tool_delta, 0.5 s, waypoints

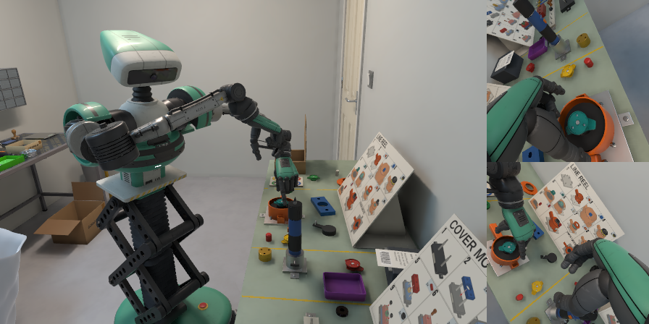R 57 320 957, 0 100 0, 94 -1 35, 38, tips 15 20 124, 24 73 126, 6 74 125, -10 40 66, -21 39 60. L 115 532 1116, -2 100 0, -10 0 100, 72, tips 15 12 123, 15 -106 123, 6 -44 76, -10 -41 65, -22 -39 59. Base. Camera 621, -2 33 94, 100 5 0

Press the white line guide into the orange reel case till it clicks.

R499500477500500500499t500501500i500499500m500500500r500500500l500500500 L477515498500500484476t500482502i500514502m500500498r500500499l500500499 B500500500
